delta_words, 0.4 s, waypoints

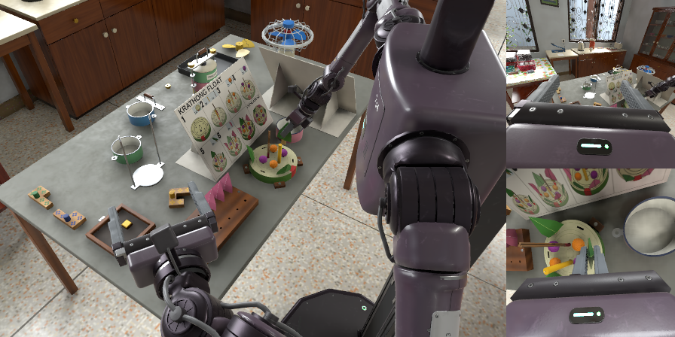R 125 933 1109, -50 87 3, 53 28 80, 10. L -145 450 371, -41 7 91, 91 0 41, 110. Base. Camera 1041, 0 71 70, 100 0 0

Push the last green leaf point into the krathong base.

R down 17 tipaway 0 close 10 L right 1 near 1 tipaway 0 B500500500
